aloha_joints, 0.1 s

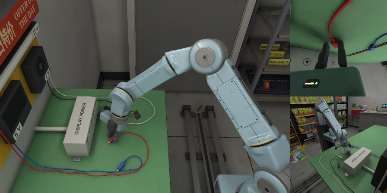R joints 55 50 37 96 -24 44 -83, 570 -232 19, 21 26 -94, -79 62 -1, 24. Torso joints 445. Camera 450 359 821, 0 -72 -70, -100 -2 1
[0.957, 0.868, 0.648, 1.675, -0.424, 0.770, -1.453, 0.34, 0.445]

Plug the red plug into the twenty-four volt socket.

[0.960, 0.870, 0.651, 1.673, -0.422, 0.774, -1.456, 0.34, 0.445]
